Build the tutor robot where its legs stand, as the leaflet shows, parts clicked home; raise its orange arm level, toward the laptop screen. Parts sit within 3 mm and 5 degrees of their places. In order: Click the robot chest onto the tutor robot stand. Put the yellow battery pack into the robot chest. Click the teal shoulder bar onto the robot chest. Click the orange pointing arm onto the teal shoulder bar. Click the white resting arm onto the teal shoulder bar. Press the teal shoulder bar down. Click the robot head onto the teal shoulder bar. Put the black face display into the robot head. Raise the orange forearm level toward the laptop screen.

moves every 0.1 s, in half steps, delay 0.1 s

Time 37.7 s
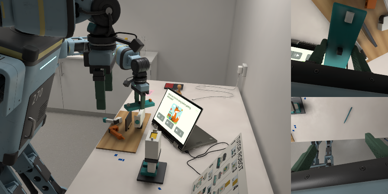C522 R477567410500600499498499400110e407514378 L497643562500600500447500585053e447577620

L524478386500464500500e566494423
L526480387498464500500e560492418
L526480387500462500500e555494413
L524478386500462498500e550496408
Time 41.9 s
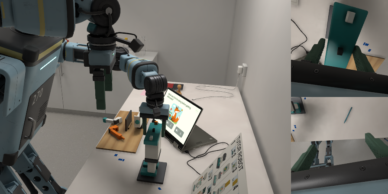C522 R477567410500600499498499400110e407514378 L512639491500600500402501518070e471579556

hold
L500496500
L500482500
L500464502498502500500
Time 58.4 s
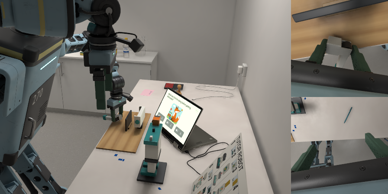C522 R477567410500600499498499400110e407514378 L464674596501600500443500418053e417576640

L524426450497496485500
L537432422495494475500
L544438407493490470500e535484488
L547440403492490468500
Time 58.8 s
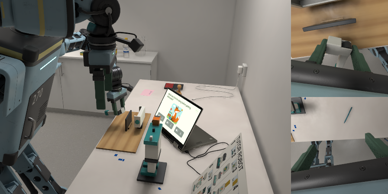C522 R477567410500600499498499400110e407514378 L471658581518598497448507415053e419573639

L547440403492490468500
L545442403489490470500
L545438403488492469500
L545438403490492468500
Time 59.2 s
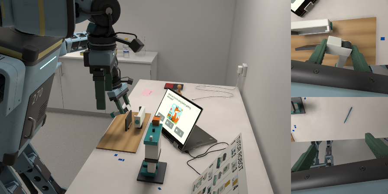C522 R477567410500600499498499400110e407514378 L480647562538592493455512411053e428572635

L545440405490490468500
L543440402488492469500e575492439
L541440400486492469500e574494433
L537442399486492469500
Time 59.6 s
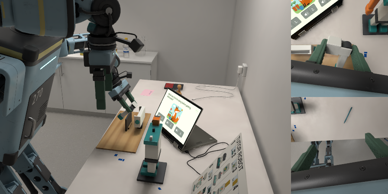C522 R477567410500600499498499400110e407514378 L489633541560580489464514408053e444571623

L528452393486492467500
L519464388486492467500
L507476385486494467500
L500486384486494469500
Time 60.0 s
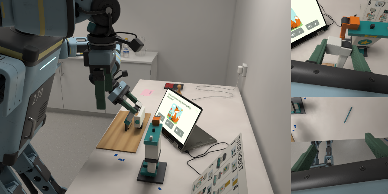C522 R477567410500600499498499400110e407514378 L495623514580558485474511404053e463577597

L491494384486494469500
L487496384486496469500
L489498384486496469500e515538368
L495500387485496471500e501532374
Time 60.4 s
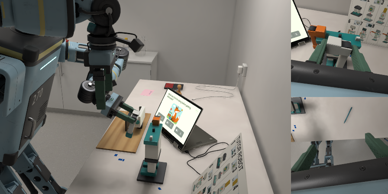C522 R477567410500600499498499400110e407514378 L493622492590539483479507403053e469584576

L517504397487498473500e493528397
L543510414488500475500e490522423
L559516448493500484500
L563516479497500493500
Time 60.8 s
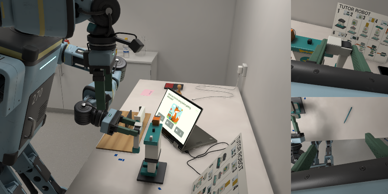C522 R477567410500600499498499400110e407514378 L501624470597518482482501402053e468591551

L553512498
L536508503
L520504504
hold
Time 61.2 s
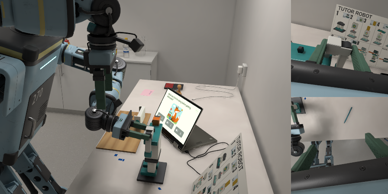C522 R477567410500600499498499400110e407514378 L509626470597518482482500402053e468592551

hold
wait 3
L501504504
L503506507498500498500
L502508509
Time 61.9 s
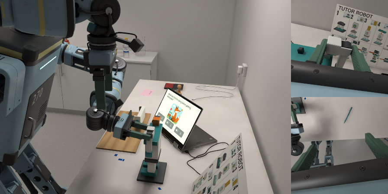C522 R477567410500600499498499400110e407514378 L509626471597518482482500402053e468592552

L502508509
L503508507500502500500
L501508506
L501510504
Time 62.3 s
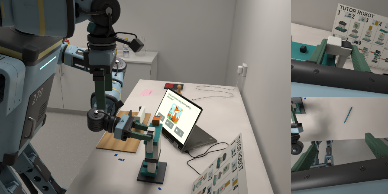C522 R477567410500600499498499400110e407514378 L510628472597517481481500402053e468592553

L502510502498500500500
L500510500
L500510500
L500514500
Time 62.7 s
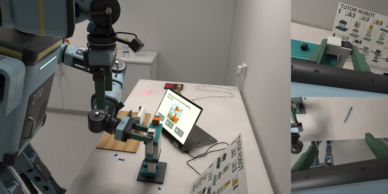C522 R477567410500600499498499400110e407514378 L510630473597516481481499402053e467594554

L500510500
L500510500
L500510500
L500512500
